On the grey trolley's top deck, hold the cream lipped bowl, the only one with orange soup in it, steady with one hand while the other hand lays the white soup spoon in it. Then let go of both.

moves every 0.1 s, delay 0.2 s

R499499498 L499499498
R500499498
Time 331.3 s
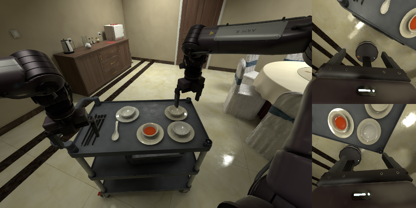C537 R536590366500600500591500542110e579509304 L427599319500600500591500542110e398515251

R502498500501500500500
R504496502502501501500
R507494504502502502500
R510492506503502503500
R513491508504502504500
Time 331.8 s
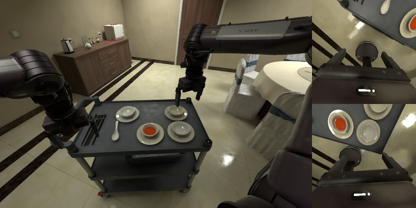C537 R537589367499600502591501541110e580509304 L427598319500600500591500542110e398515251

R516490510505503505500
R518489512506504506500 L500500498
R521488513506504506500
R524488513507504507500e520514494
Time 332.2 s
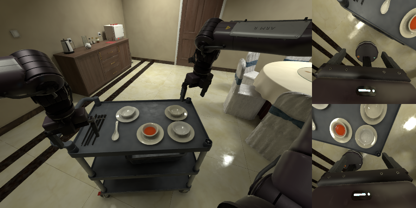C537 R544586372492599508593505537110e586511301 L427598319500600500591500541110e398515251

R526489513508504508500e523518493
R528491513508505508500e523519492
R530493512507505508500e522521492
R529496512507505509500
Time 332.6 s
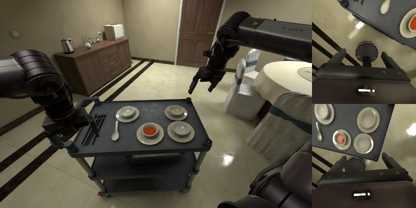C537 R555581379481596519594512532110e596517296 L427599319500600500591500541110e398515251

R528500512508505509500
R527504511508505509500
R525508511507505510500
R520513511506504511500
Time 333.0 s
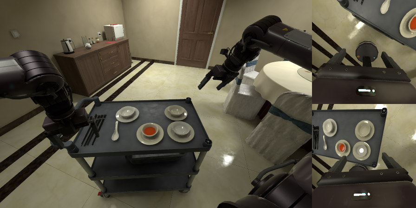C537 R568581385470590532594522527110e606529292 L427599319500600500591500541110e398515251

R513517511506503511500
R506521512506502510500
R498524512505501510500
R488526513504500511500e494543509
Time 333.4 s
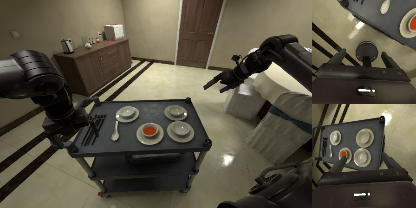C537 R575587391457580542590535525110e613547290 L427599319500600500591500542110e397515251

R477526514504499511500e488546513
R465524514505497510500e483544516
R455522514504495509500e476541519
R444517515504493508500e468537525
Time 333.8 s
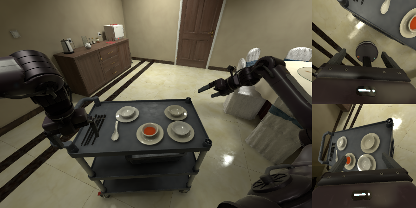C537 R568599398445569546583548528110e610567294 L427599319500600500591500542110e397515251

R433512514505491508500e462533528
R424505512506490507500e458527528
R416497509506489506500e453520529
R412490506506488505500e449514529
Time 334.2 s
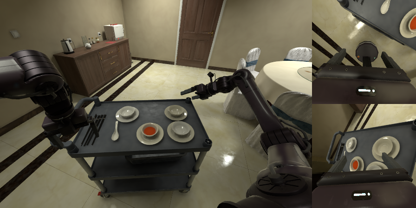C537 R542607406431558543572556541110e598584303 L427599319500600500591500542110e398515250

R411487504506489503500e446508528
R414488504505492500500e445502524
R418492506504497498500e444498520
R424497506502501496500e445495517
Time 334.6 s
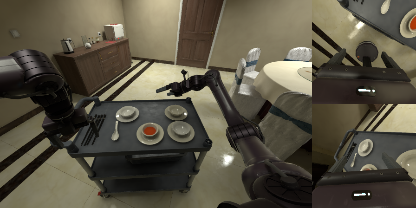C537 R504603409421551535561555557110e577590316 L427598319500600500591500541110e398515250

R428499504500503494500e446491513
R431498499500503492500e446488510
R433496493500502491500e447485506
R437495487500502490500e450483502
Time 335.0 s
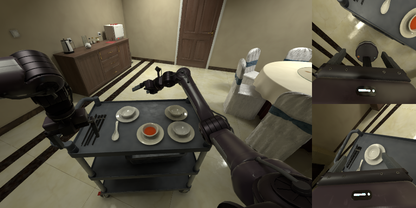C537 R470602412425556536565549558110e553589323 L427599319500600500591500541110e398515250

R442495483500503489500e453481499
R450498482499505488500e455481496
R461505482497508487500e459483493
R473511483496511486500e464485491
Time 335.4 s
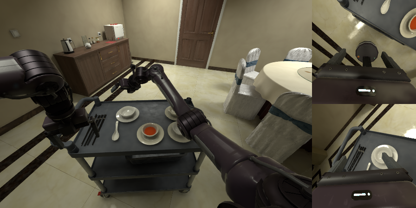C537 R442600407436567538574538556110e532582324 L428599319500600500591500541110e399515250

R483515484496512486500e469486491
R491516484495512487500e474488491
R497516483495512488500e477492490
R499514483496511489500
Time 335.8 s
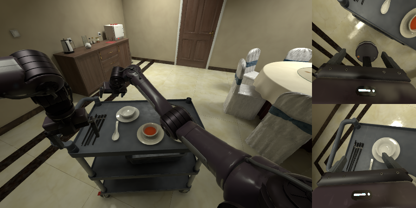C537 R431605401459581541588524540110e516576321 L428599319500600500591500541110e399515250

R501513483496510489500
R503509484497509490500
R504507485498508492500
R504506486498507493500
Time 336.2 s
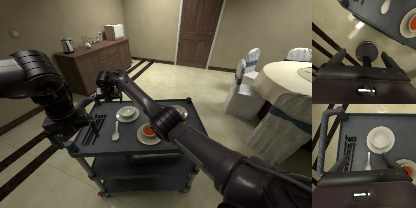C537 R430612394480589540597510524110e508574317 L428599319500600500591500541110e399515250

R504504489498505495500e491494495
R503502491499503496500e494498496
R503501493499502498500e495497497
hold
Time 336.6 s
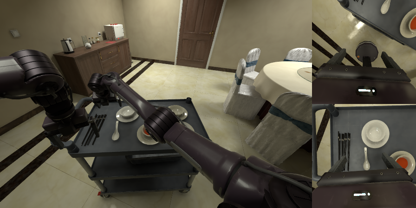C537 R431614390493592539599502514110e504572314 L428599319500600500591500541110e399515250

R503499498500500500500
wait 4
R502499497
R504498496
hold
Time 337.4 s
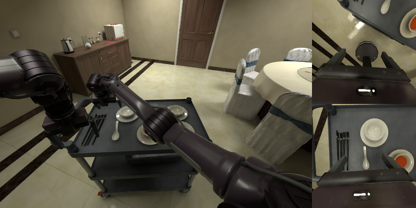C537 R431614389495592539599500513110e503572314 L428598319500600500591500541110e399515250

hold
hold
hold
R502498497 L501501499
Re498498500 L501503499e502505503
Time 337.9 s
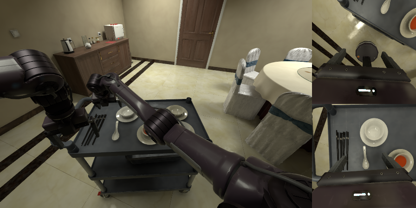C537 R431614388495592539599500513110e504573314 L428598319500600500591500541110e399515250

Re497500500 L501506499e502508503
Re497501500 L502509499e502511503
Re497502500 L502511499e502513503
Re497504500 L501513499e502516503
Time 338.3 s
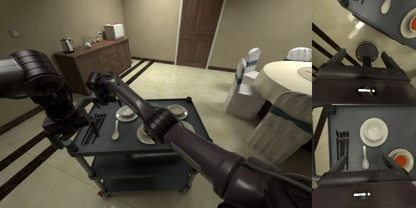C537 R431612388495592539599500513110e503572314 L427599319500600500591500542110e399515250

Re497504500 L501515499e502518503
Re496504500 L501517499e501519503
Re496505500 L501518499e501520503
Re496505500 L501519499e501521503
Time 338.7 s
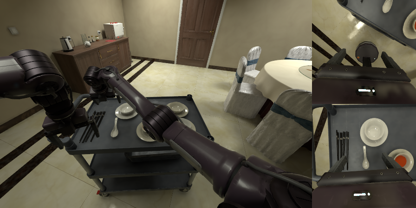C537 R431605388495592539599500513110e503569314 L428599319500600500591500541110e399514251

Re496504500 L501520499e502522503
Re496504499 L501520499e502522503
Re497504499 L502520499e502522503
Re497503499 L502519499e502522503
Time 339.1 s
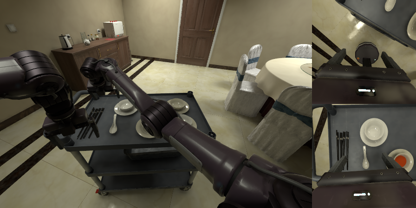C537 R431596388495592539599500513110e502564314 L427599319500600500591500542110e399514251

Re497503499 L501519499e502521503
Re498502499 L501517499e502519503
Re498501498 L501515499e501517503
Re498501498 L501513499e501516503
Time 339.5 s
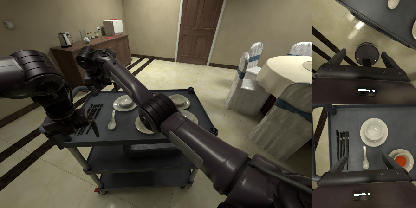C537 R431587388495592539599500514110e500558314 L427599319500600500591500542110e399514251

Re498500498 L501511499e502514503
L501509499e502511503
R503500498 L501506499e502507503
L501504499
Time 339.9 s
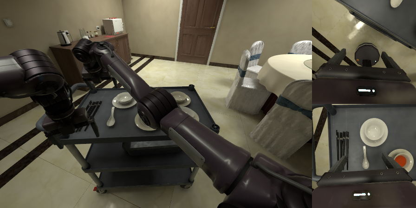C537 R431581388495592539599500513110e500553313 L427598319500600500591500541110e399514251

hold
hold
hold
R502511497500500500486
R502524496500500500460
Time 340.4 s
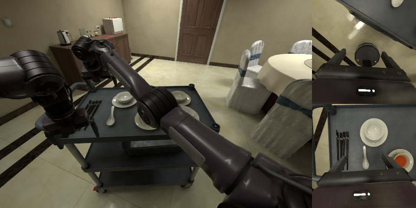C537 R431580389495592539599500513110e500553313 L427599319500600500591500541110e399515251

R503537496499500500460
R503546496499500500460
R503550497499501500500
R503548498498500500500
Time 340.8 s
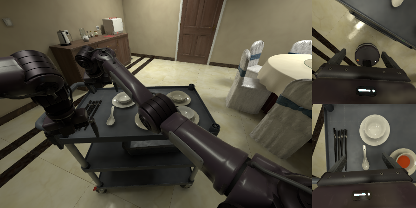C537 R432590388495592538599500513110e501561314 L427599319500600500591500541110e399515251

R502538501498500500500 L502499499
R502526502499500500460
R502512501500500500460
R502503499500500500460
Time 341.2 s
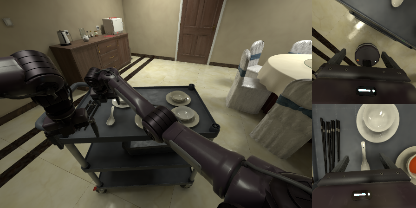C537 R432610388496593536599500513087e502570314 L427599319500600500591500541110e399515251

R502498498500500500471
hold
R502501498
R501507500
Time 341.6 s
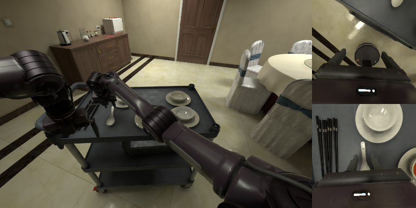C537 R432614389496593536599499513030e502570314 L428599319500600500591500541110e399515251

R501514503500500501500
R501520505
R501523506
R501519505e492491495
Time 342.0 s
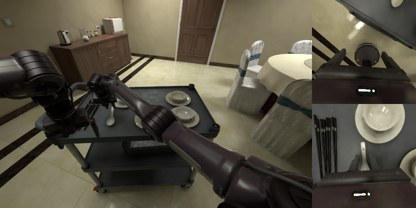C537 R431617390496593535599500513030e502570314 L428599319500600500591500541110e399515251

R502513504e492494494
R502507500e493496495 L501499499
Re498498498
hold
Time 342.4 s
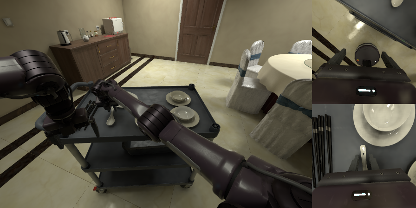C537 R431626393495594535599500513030e499567311 L428599319500600500591500541110e399515251

hold
R504499497
hold
R503498497500500500479
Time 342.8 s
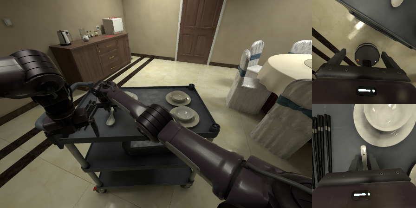C537 R430626394495593535599500513030e498566311 L428599319500600500591500541110e399515251

hold
hold
R504499496
hold
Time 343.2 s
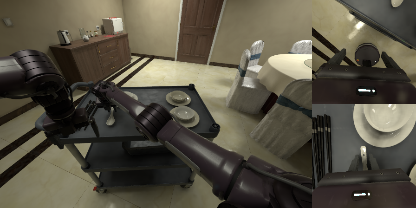C537 R430626394495593535599500513030e497565311 L428599319500600500591500541110e399515251

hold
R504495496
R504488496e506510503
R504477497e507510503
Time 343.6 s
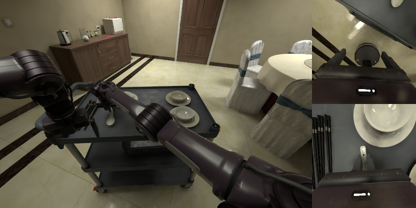C537 R430626394496593535599500513014e498565311 L428599319500600500591500541110e399515251

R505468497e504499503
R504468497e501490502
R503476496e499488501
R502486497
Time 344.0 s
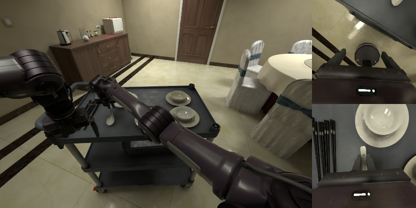C537 R431617394495593535599500513016e500569312 L428599319500600500591500541110e399515251

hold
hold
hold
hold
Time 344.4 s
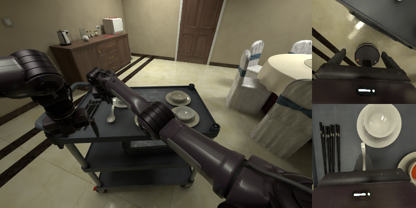C537 R431611394495593535599500513007e499565312 L428599319500600500591500542110e399515251

R503503498501500500523
R503507499502499500500
R503513500503499501500
R502517501504498501500
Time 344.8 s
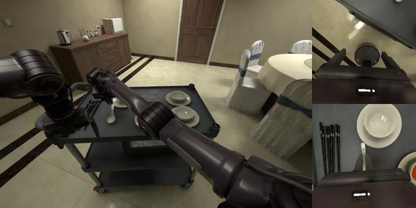C537 R431611394496593536599500513007e499565312 L428599319500600500591500541110e399515251

R502519502504498501500
R502517503504499501500
R501515503
R501513504
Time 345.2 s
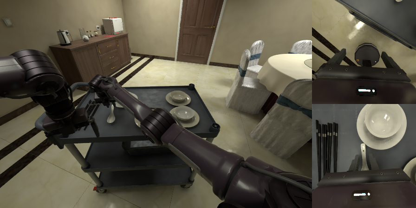C537 R430619395494591540599500515030e501572312 L428599319500600500591500541110e399515251

R500508503e488479492
R502506500e489483491
R504503498e493488494
R504500497
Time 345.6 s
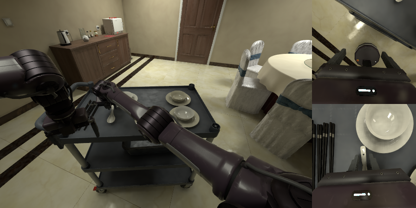C537 R430625398493590542599500515030e498568311 L428598319500600500591500542110e399515251

hold
hold
hold
hold
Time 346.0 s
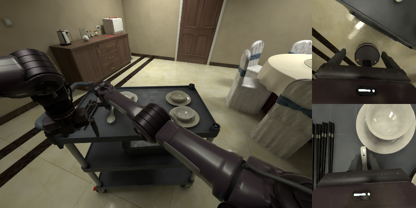C537 R430626399493590542599500516030e496565309 L428598319500600500591500541110e399515251

R504498496500500500478
hold
hold
hold
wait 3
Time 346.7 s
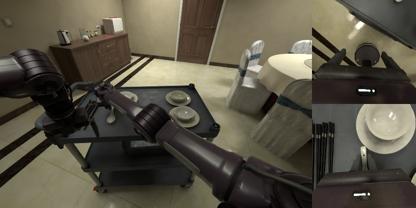C537 R430626398493590542599500515015e496565309 L428598319500600500591500541110e399515251

hold
R504495496500500500504e505511501
R505488496e510521504
R507478495e512521505
R508468494e510512504
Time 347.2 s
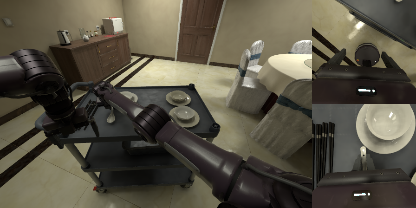C537 R430625398493590542599500515014e497567310 L428598319500600500591500541110e399515251

R507467494e505501504
R505475495
R503485497
hold
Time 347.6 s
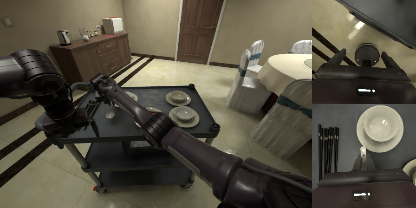C537 R431614397493590542599500516014e501575312 L428599319500600500591500541110e399515251

hold
hold
R502498498
hold
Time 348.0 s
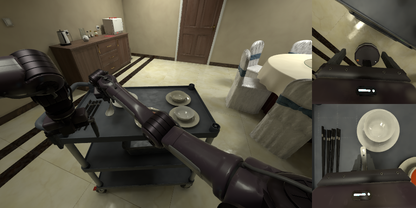C537 R432611397493590542599500515014e502575312 L428598319500600500591500542110e399515251

R504498499 L502500500501500500490
R513495503502500500500 L508502507503501498500
R524492507503501500500 L516504516506503496470
R537489512504502501500 L525507527510504495500
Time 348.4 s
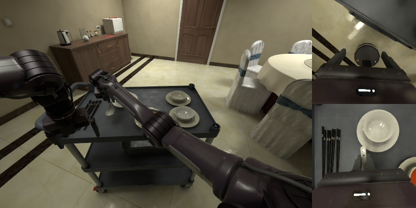C537 R433610397493590543599500515014e502575312 L428599320500600501591499541110e399515251

R547486515505502501500 L532509535513505493460
R551487517505502501500 L534509538515506492464e500515513
R551488518505502500500 L533509538516506492460e501515512
R551491518506502500500 L532510536516505492472e501518513
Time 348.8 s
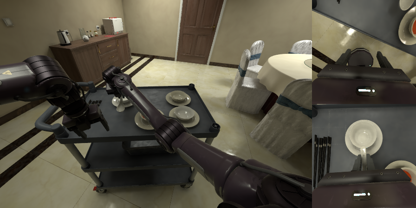C537 R449605403493587549599500513014e512586315 L439602333511598516593484534073e398520254

R551493518506503501500 L531510536516505493471
R551494518506503501500 L530509536516506493500
R548496517505502500500 L529509535517506493497
R539498513504501500500 L528509534517505493500e503523513
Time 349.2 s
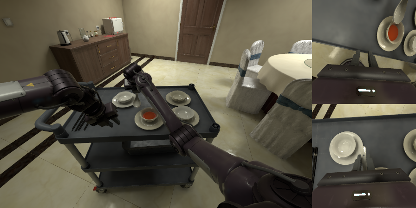C537 R472601411494582557600500509014e525594316 L453607349523590537593468520022e398527259

R527499508503501500500 L527508533517504494500e505522513
R513499503502501500500 L525508532517504494500e506525514
R503498500 L523508530517504494500e506525512
L517506522514503496500e506522510
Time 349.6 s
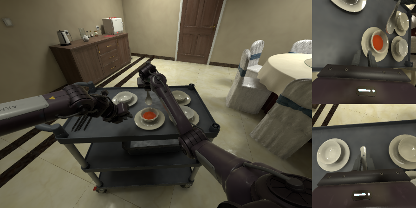C537 R487601417495579561600500508014e534599316 L465611364535576555590456504021e399536265

L512503514509502498500
L506500507505501498500
L502500501502501499500
R500499498
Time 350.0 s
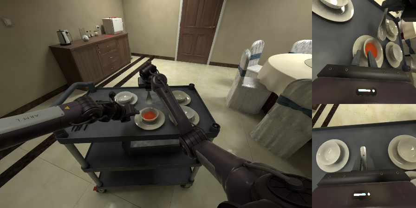C537 R487601417495579562600500507014e535599316 L472613374541564565587451493021e402544269

hold
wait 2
R499499499 L500499498
R498499499 L500498497
hold
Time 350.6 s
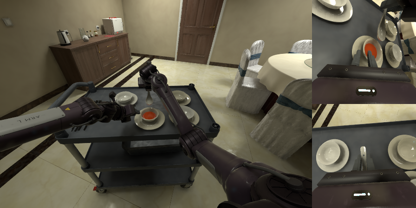C537 R487601417495579562600500507014e534599316 L472614374542563566587451492021e402545269

hold
R499498499
hold
L501501501
R500499498 L503506506
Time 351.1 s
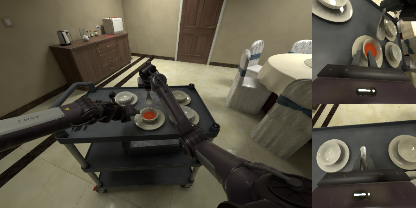C537 R486601417495579562600500507014e534599316 L472613374542563566587451492021e402545269

L506510510
L508514514
L509514515
L508512511
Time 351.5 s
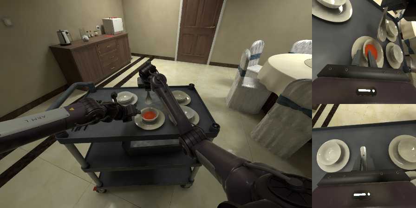C537 R486601417495579562600500507014e534599316 L474616377542563566587451492021e404547271

L505507507
hold
hold
hold
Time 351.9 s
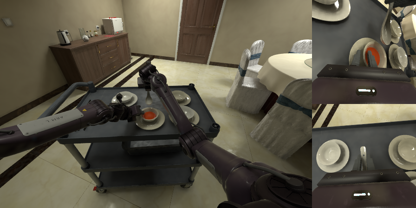C538 R486601417495579562600500507014e534599316 L477622382542563565587451492021e410552275

L500499499
L500499499501500500479
hold
hold
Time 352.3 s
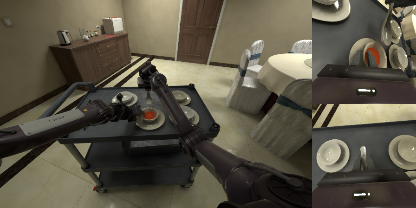C537 R486601417495579562600500507014e534599316 L477622383542563566587451492021e411552275

hold
hold
hold
hold
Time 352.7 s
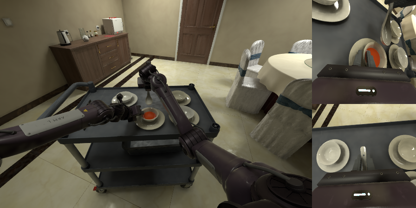C537 R486601417495579562600500507014e534599316 L477622383542562566587451491007e411553275

hold
R500499494
R500500484
R500505474
